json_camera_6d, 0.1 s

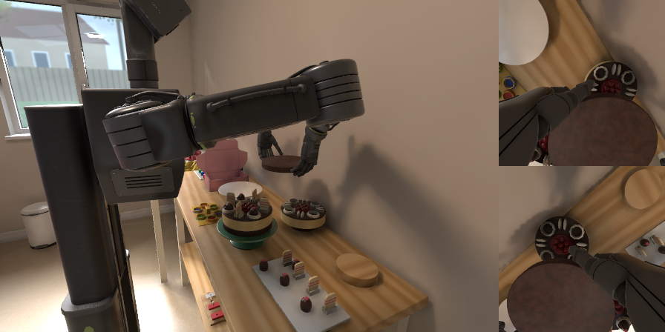R 163 -31 832, -48 18 86, 22 97 -8, 11, tips 58 74 73, 25 95 100, 5 101 106, -16 95 101, -36 81 87. L 108 -53 919, 48 60 -64, 21 -79 -58, 11, tips 58 -74 73, 25 -94 99, 5 -101 105, -16 -95 101, -35 -81 87. Base. Camera 486, 0 -96 -27
{"right": {"position": [0.163, -0.031, 0.832], "rotation": [0.849, -0.148, 0.507, 0.218, 0.972, -0.082], "gripper": 0.011, "thumb": [0.058, 0.074, 0.073], "index": [0.025, 0.095, 0.100], "middle": [0.005, 0.101, 0.106], "ring": [-0.016, 0.095, 0.101], "little": [-0.036, 0.081, 0.087]}, "left": {"position": [0.108, -0.053, 0.919], "rotation": [0.851, -0.147, 0.505, 0.208, -0.789, -0.579], "gripper": 0.011, "thumb": [0.058, -0.074, 0.073], "index": [0.025, -0.094, 0.099], "middle": [0.005, -0.101, 0.105], "ring": [-0.016, -0.095, 0.101], "little": [-0.035, -0.081, 0.087]}, "base": [0.000, 0.000, 0.000]}

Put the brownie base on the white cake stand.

{"right": {"position": [0.162, -0.031, 0.831], "rotation": [0.849, -0.148, 0.507, 0.218, 0.972, -0.082], "gripper": 0.010, "thumb": [0.057, 0.073, 0.073], "index": [0.025, 0.093, 0.101], "middle": [0.005, 0.101, 0.106], "ring": [-0.016, 0.093, 0.101], "little": [-0.036, 0.081, 0.087]}, "left": {"position": [0.108, -0.053, 0.918], "rotation": [0.850, -0.146, 0.505, 0.208, -0.789, -0.578], "gripper": 0.010, "thumb": [0.058, -0.074, 0.073], "index": [0.026, -0.093, 0.100], "middle": [0.005, -0.101, 0.105], "ring": [-0.015, -0.092, 0.102], "little": [-0.035, -0.081, 0.087]}, "base": [0.000, 0.000, 0.000]}
